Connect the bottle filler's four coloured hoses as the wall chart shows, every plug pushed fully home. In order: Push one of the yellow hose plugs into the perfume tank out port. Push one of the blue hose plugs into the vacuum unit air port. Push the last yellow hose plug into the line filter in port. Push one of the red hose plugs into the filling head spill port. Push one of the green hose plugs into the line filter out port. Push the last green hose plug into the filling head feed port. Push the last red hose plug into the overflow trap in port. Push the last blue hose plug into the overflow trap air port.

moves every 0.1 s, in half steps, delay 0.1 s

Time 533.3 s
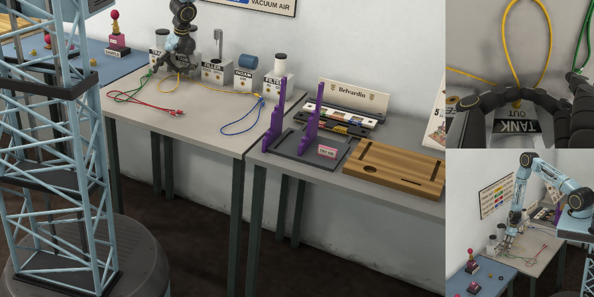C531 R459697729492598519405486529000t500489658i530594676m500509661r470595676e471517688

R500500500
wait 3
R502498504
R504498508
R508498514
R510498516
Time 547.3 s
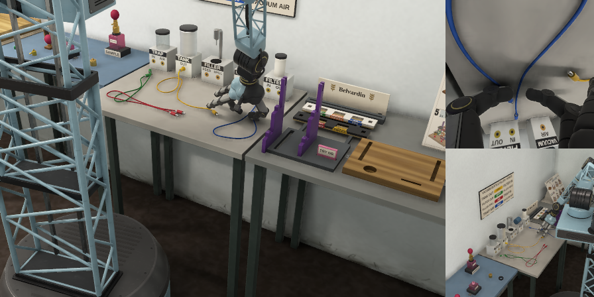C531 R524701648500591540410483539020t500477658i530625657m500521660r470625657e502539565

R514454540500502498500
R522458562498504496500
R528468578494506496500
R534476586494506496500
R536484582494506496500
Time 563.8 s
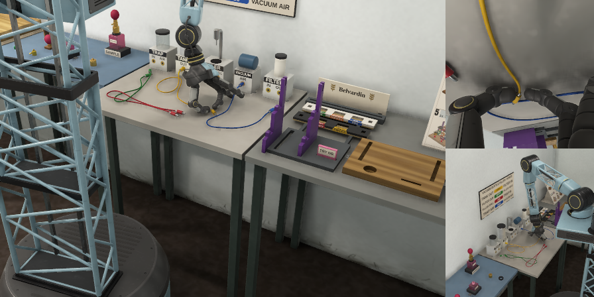C531 R493705659531593479575490565012t500482656i530624658m500517660r470625657e476525687

hold
Rt500503501m500495500
Rt500502502m500495500
Rt500497502m500495500
Rm500498500
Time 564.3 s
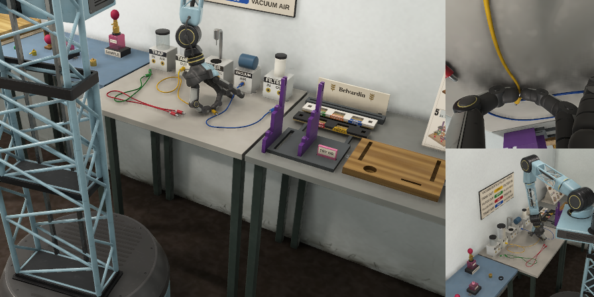C531 R493705659531593479575490565001t500487657i530624658m500511660r470625657e476525686

Rt500504498i500499501m500490494r500497503
Rt500511495i500495504m500482488r500493506
Rt500512494i500493506m500481487r500493506
Ri500492506m500480486r500492506
Rt500512494i500492506m500480487r500492506
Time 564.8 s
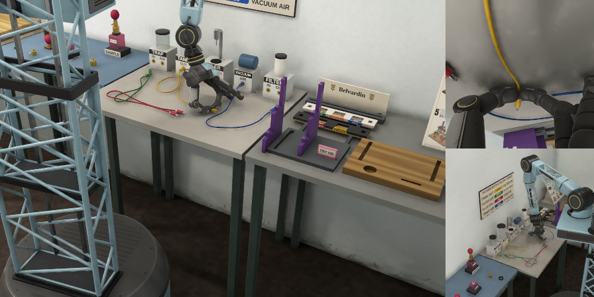C531 R494705659531593479575490565000t500487656i530619662m500508660r470618662e476525686

Ri500492506m500480486r500492506
R500502500t500513493i500492506m500479486r500492505
Rm500478485r500493505
Rt500514492m500477484r500494504
R500492498r500494503
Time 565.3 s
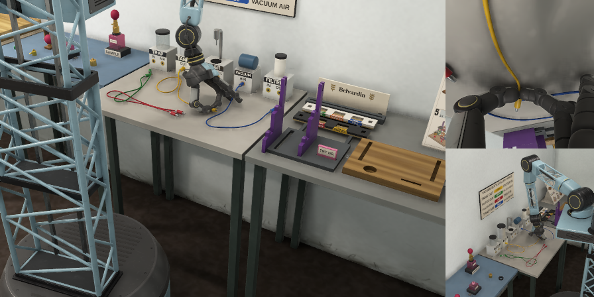C531 R494705659531593480575489565000t500488657i530615665m500508660r470607670e476525686

R500478498t500515491i500493505m500476483r500497501
R506458500500496500500m500475482r500497501e490456494
R510444502500490500500t500512493i500495503m500479486r500494503e492442484
R516448502502482498500t500509495i500496502m500483490r500492504
R520462502502476498500t500507496i500496502m500487492r500493503
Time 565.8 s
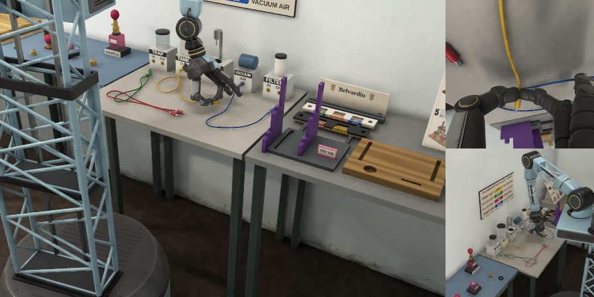C531 R495696660532593482572488568000t500488657i530607671m500508660r470600674e475518684

R524476502502476498500t500509495i500496502m500484490
R522484502502480498500t500511494i500495503m500482488
R514490502502488498500t500512493i500495502m500479486
Ri500496502m500480486
Rt500508495i500496502m500485490r500498501
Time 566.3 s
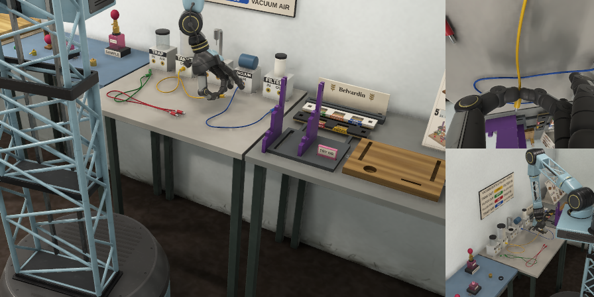C531 R500691660536592489560486579000t500488657i530599674m500508661r470594676e478512677

Rt500507496i500496502m500486492r500499501
Ri500497501
R506498502500492500500r500501500
R518492504502478500500i500499500
R532486504502460496500t500509495m500485490r500501499
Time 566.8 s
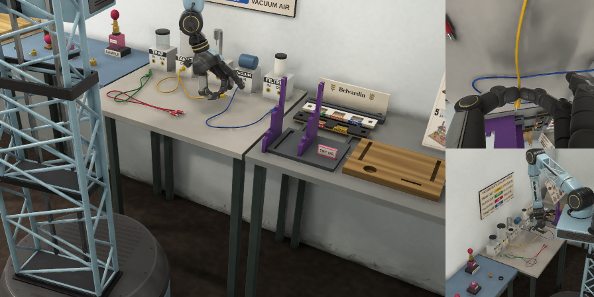C531 R501691661537592490557486581000t500488658i530595676m500508661r470594677e478511677

R544486504500446492500t500511494m500482488
R550490508498436488500t500512492m500480486e532502454
R554492512500430486500t500514491m500477484e540508440
R556496510504428490500t500515490m500475482e548506422
R554500510506430498500t500516489m500473480e552502404
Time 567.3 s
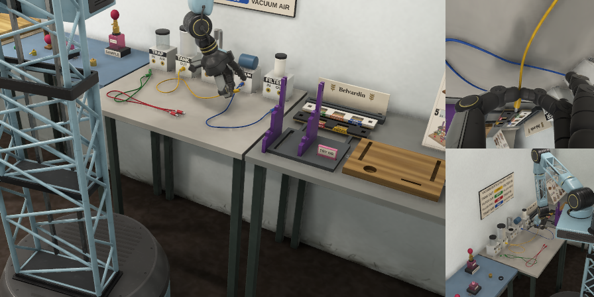C531 R512688664544589511509484598000t500488658i530595676m500508661r470594676e485510667

R550502510506434502500e552498392
R544504510504438506500e548500386
R540506510504442508500
R538504508502448508500
R530504506500460508500
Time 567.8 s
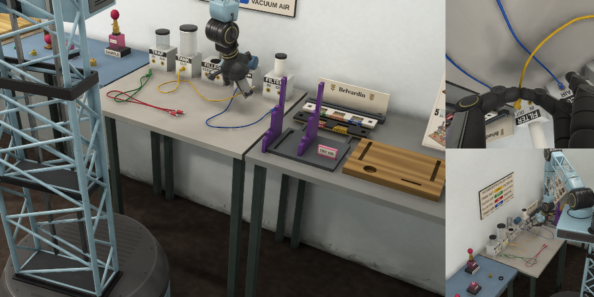C531 R523689667529590534457481588000t500488658i530595676m500508661r470594676e496511643

R520504506498470506500
R516504506498476506500
R516504506500478506500
R516504504500478508500
R514506504498478508500
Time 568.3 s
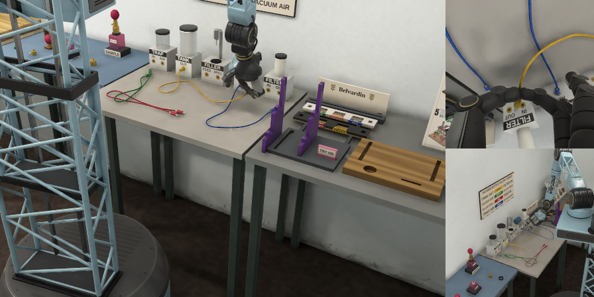C531 R528690669515591538438479576000t500488658i530595676m500508661r470594676e502513623

R512508506496478506500t500516490i500499500m500474481
R514506508496480506500t500514491m500476483r500499500
R514506506496482506500t500516490m500474481
R516502504498482506500t500517489m500473479
R512504506498482506500i500501500r500501500
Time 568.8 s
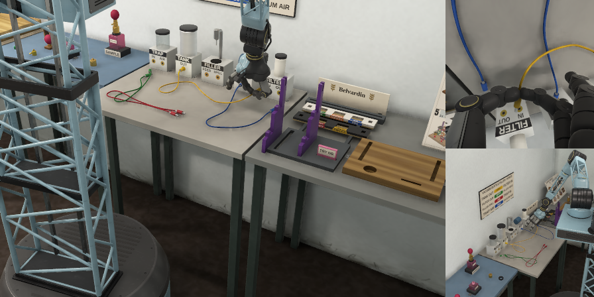C531 R532692670504594535426479564000t500489658i530593676m500508661r470593676e506525593

R512506508498482506500
R510506508496482504500m500472479
R512508508496482504500e502554476
R520516514492472506500e506564496
R526528522488458510500e512580524
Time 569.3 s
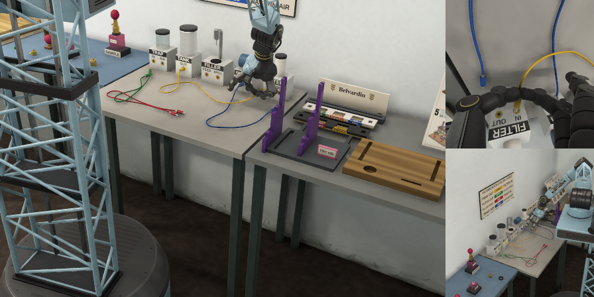C531 R535693671494595532418477552000t500489658i530595676m500508661r470594676e507540578

R526530528490458508500t500515490i500499500m500474481
R518530526494468506500t500517489m500472479
R510518514496484502500
R504508506498494500500i500501500
Rt500516489m500473480
